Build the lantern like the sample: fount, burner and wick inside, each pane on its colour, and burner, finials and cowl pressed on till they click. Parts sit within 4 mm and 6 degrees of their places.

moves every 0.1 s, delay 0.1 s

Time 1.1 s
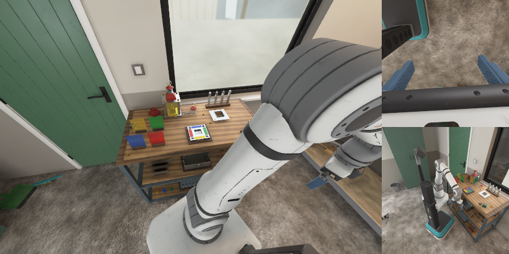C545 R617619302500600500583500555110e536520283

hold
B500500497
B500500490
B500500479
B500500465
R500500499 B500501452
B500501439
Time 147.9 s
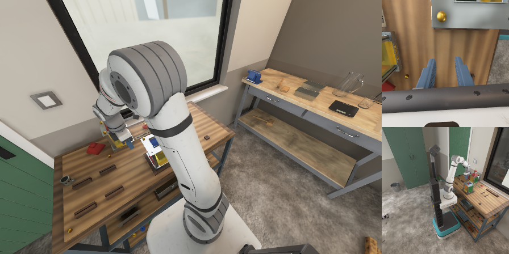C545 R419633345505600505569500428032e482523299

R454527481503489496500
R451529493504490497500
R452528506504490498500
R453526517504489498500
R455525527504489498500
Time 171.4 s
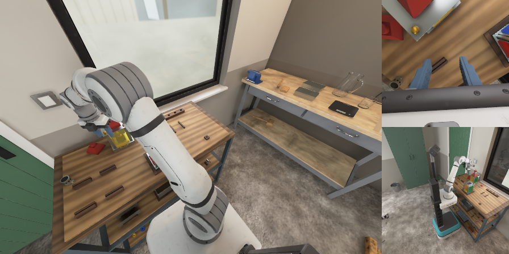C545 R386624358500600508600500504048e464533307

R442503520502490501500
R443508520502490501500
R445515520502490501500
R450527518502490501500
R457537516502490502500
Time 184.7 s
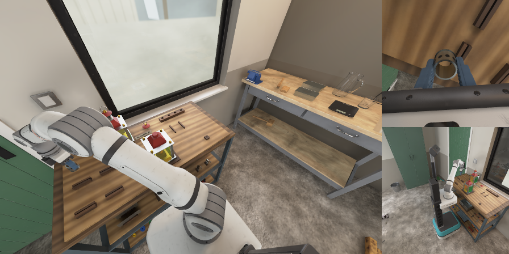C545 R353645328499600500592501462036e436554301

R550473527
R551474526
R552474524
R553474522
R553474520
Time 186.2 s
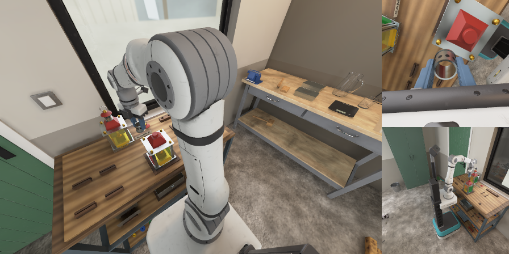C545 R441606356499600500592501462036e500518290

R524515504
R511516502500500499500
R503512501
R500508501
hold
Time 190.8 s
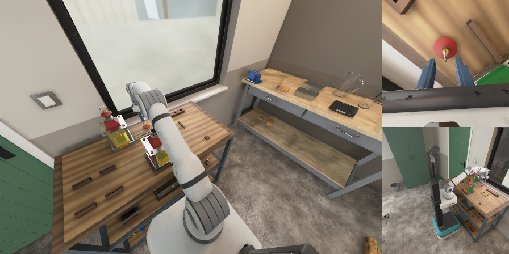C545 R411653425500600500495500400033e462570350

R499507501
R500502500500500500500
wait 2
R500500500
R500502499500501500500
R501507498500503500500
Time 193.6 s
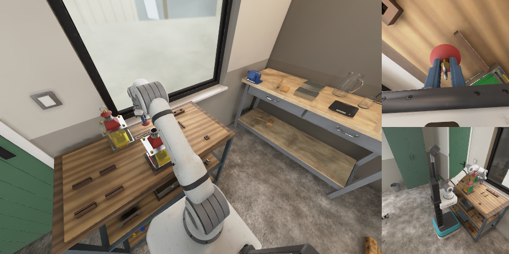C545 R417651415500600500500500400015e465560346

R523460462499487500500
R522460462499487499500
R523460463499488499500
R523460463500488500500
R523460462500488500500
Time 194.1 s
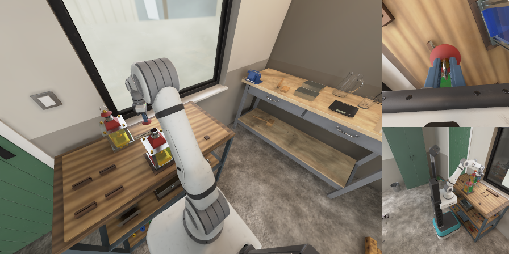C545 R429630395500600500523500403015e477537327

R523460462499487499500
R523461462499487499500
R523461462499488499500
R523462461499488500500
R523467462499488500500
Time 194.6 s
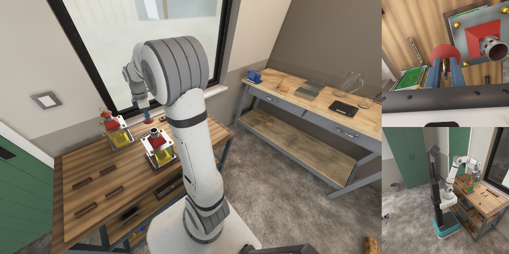C545 R442609375500600500545500411015e491522305

R522474463500489499500
R518486469500492499500
R515499475499494500500
R509509486499496500500
R504512494
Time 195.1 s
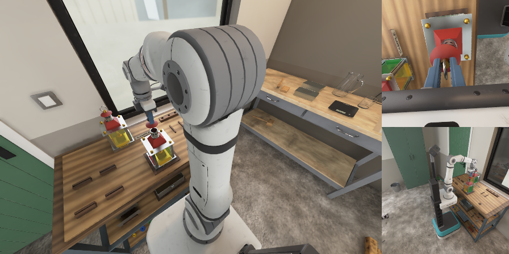C545 R452601358500600500559500419015e504517287

R500511499
R500507500
R500503500
hold
hold
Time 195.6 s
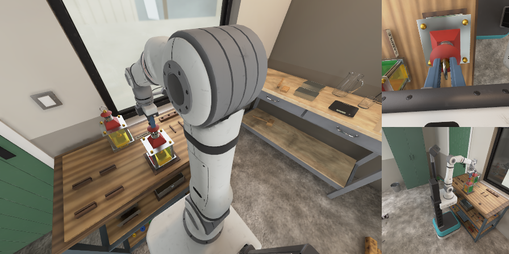C545 R452606357500600500559500420015e504517286

hold
R500501500
R500503500
R500504500
R500504499
R500504499
R500504500
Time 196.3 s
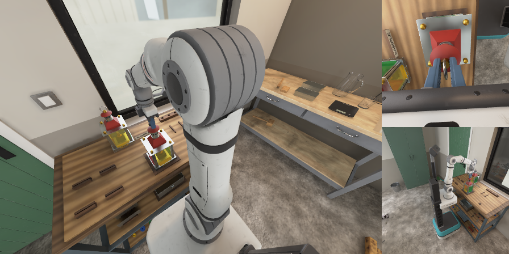C545 R452607357500600500559500419015e504517287

R500503501
hold
R500500500
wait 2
R500503500
R501507500
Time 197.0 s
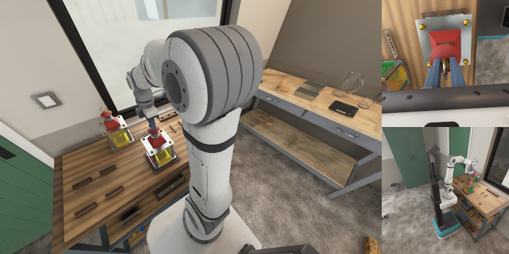C545 R452609357500600500559500420015e504517287

R501510500
R500513500
R500515500
R500516500
hold
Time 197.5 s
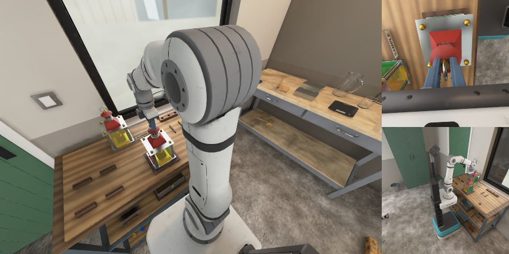C545 R452610358500600501559501419015e503517288

R500514500
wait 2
R500509500
R500505500
R500501500
R500498500
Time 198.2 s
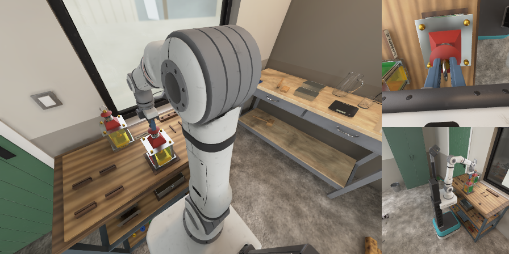C545 R452610357500600500559500419015e503517288

R500496500
R500495500
hold
hold
hold
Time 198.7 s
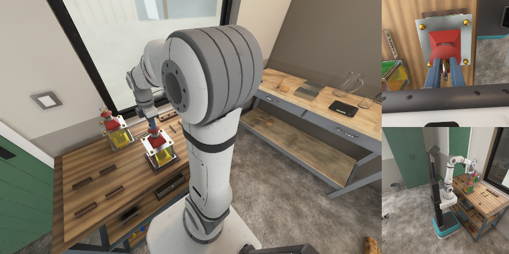C545 R452608357500600500559500420015e504517287

R501502500
R501503500
R500504500
R500503499
R500502499
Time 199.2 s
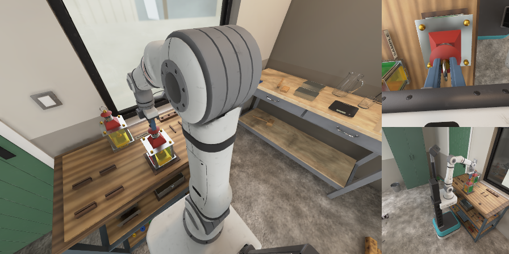C545 R452610357500600500559500419015e503517287

hold
R500501500
hold
hold
R500501500499500500512
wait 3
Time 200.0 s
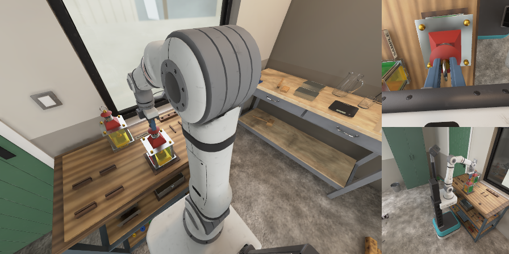C545 R452610357500600500559500419015e503517288

hold
hold
R500499500
R500492500
R501482500500500500524
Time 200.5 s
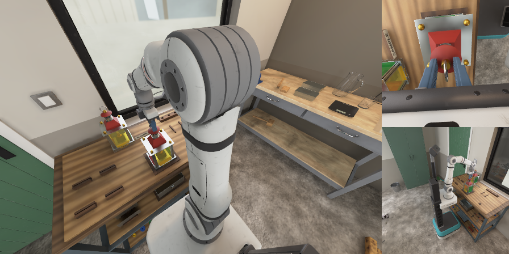C545 R452610357500600499559500419027e503517288

R502470500
R505462500
R514459501
R523460502
R524466502
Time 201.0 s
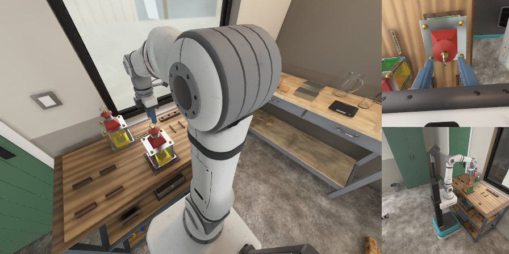C545 R455594357500600499559500420046e507517283

R519474502
R513485502
R509492501
hold
hold
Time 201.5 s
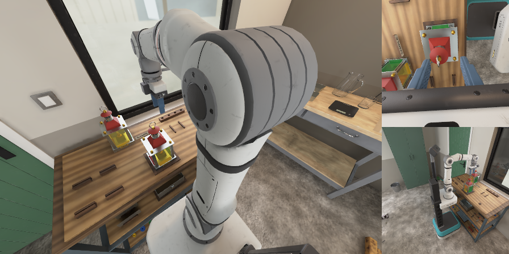C545 R465582358500600499559500420051e510517278

hold
hold
R501500500
hold
hold
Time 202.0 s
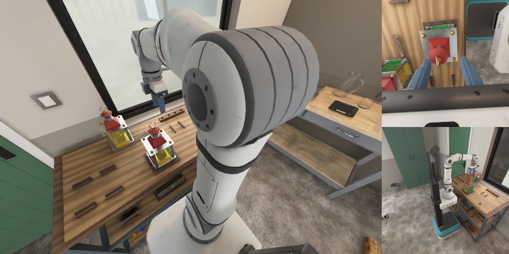C545 R465582358500600499559500420051e510517278

hold
hold
hold
hold
hold
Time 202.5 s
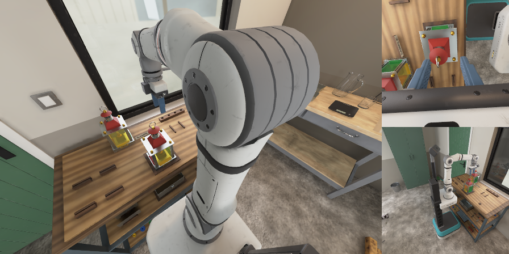C545 R465582358500600499559500420051e510517278

done
